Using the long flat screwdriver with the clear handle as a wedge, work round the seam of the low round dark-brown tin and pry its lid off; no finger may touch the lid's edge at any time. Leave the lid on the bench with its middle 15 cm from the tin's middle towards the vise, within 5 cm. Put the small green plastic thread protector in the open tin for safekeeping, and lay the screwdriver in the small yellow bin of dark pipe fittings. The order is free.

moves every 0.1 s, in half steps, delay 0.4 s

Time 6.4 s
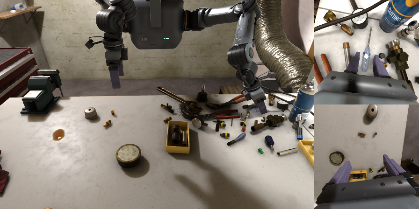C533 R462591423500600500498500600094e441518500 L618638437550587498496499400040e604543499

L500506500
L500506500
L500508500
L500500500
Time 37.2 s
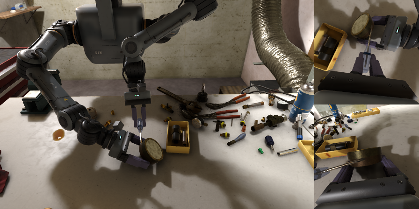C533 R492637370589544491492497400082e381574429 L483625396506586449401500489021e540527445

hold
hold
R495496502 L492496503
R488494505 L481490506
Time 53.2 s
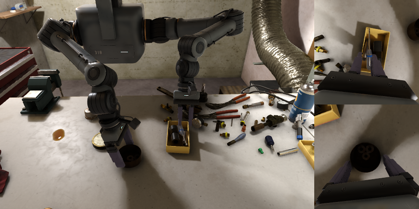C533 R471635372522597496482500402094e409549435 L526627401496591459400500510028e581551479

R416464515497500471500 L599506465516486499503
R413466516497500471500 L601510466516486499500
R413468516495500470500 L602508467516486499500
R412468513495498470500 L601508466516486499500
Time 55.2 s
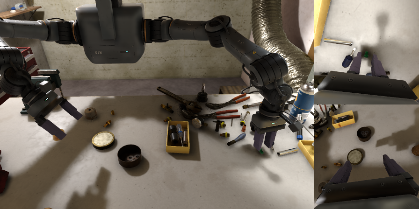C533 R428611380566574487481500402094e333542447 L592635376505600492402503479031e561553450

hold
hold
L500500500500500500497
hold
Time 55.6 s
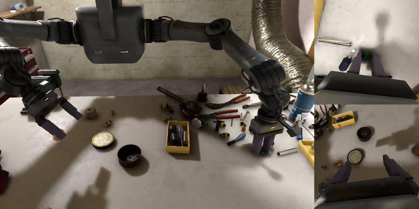C533 R428611380566574487481500402094e333542447 L592640377505600492403503477031e562555450

hold
L500500500500500500497
hold
L500500500500500500497
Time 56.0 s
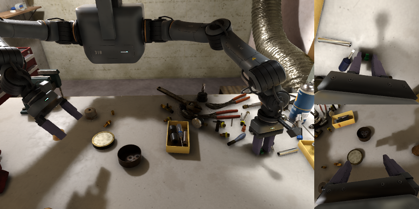C533 R428611380566574487481500402094e333542447 L592640377505600492403503477031e562555450

hold
L500500500500500500497
hold
L500500500500500500497
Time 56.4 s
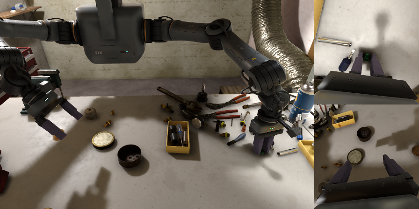C533 R428611380566574487481500402094e333542447 L592640377505600492403503477022e562555450

hold
L500500500500500500497
hold
L500500500500500500497
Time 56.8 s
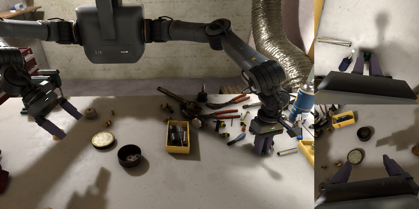C533 R428611380566574487481500402094e333542447 L592640377505600492403503477016e562556450

hold
hold
hold
hold
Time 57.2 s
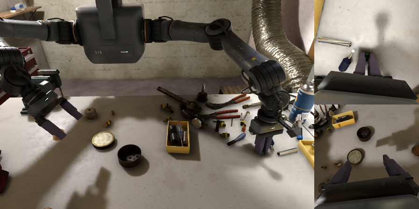C533 R428611380566574487481500402094e333542447 L592640377505600492403503477012e562556450

L500482500
L499460502
L496440500
L488432501
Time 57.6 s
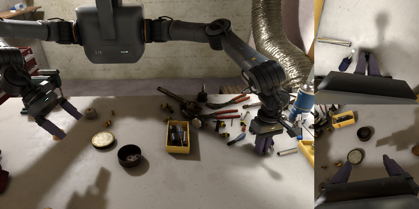C533 R428611380566574487481500402094e333542447 L592640377505600492403503477012e562556450

L465440498
L441460497
L419480496499500502500
L402494494
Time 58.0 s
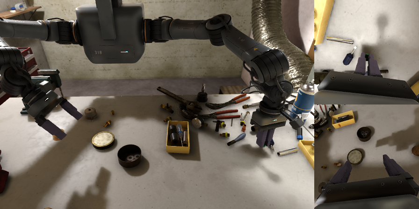C533 R428611380566574487481500402094e333542447 L591630377505600492403503477012e562551451

L394500492499500502500e498486504
L394500492
L395500493499500502500
L394500492498500504500
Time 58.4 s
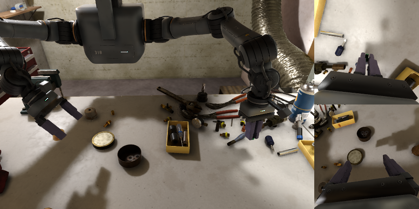C533 R428611380566574487481500402094e333542447 L577623376504600491403502477012e563545454

L393500494
L393500494e469480477
L393500494499500502500e462476474
L395500493e462486474
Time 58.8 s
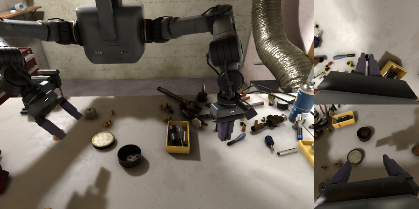C533 R428611380566574487481500402094e333542447 L553623375504599491403501477012e562543454

L395502493
L394500492499502502500
L394498492498500504500
L395500495e442482472
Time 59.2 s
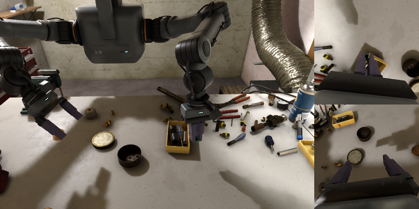C533 R428611380566574487481500402094e333542447 L529623374503599490403500477012e556540449

L393500494499500502500e433478472
L395500493e434492471
L403508493499500502500e438504472
L413520494
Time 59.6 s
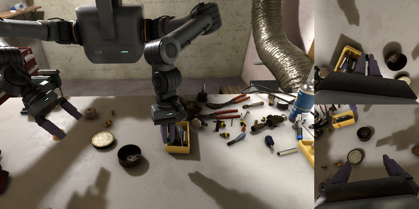C533 R428611380566574487481500402094e334542447 L505623373501599489403498477012e545539442

L432540496499502502500
L456556498
L479556498
L491544500
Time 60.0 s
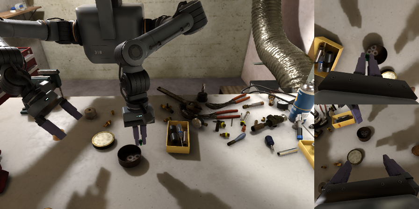C533 R428611380566574487481500402094e334542447 L482624372500599488403498477012e530537436

L498530499
L500520500500500500511
L500510500
hold
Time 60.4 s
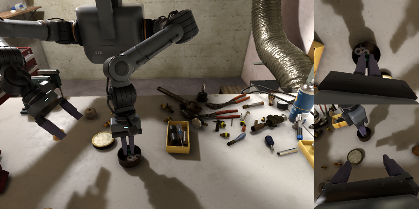C533 R428611380566574487481500402094e334542447 L474635372500599488403497477012e523543432

hold
hold
hold
hold
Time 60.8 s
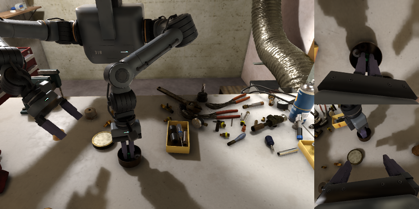C533 R428611380566574487481500402094e333542447 L473639372500599488403497477012e522546431

hold
hold
hold
hold
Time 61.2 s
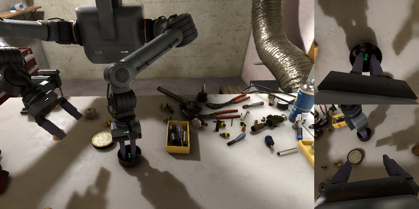C533 R428611380566574487481500402094e333542447 L473639372500599488403497477023e522546431

L500486500
L500468500500500500503
L504448502
L508436506500500500516
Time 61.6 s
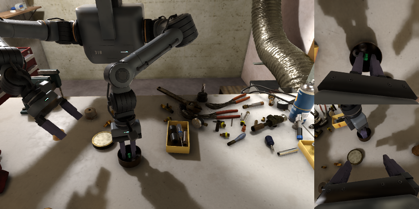C533 R428611380566574487481500402094e333542447 L473639372500599488403497477023e522546431

L521428515
L532426525500500500526e535448529
L539426534e539438538
L543428535500500500512e538436544
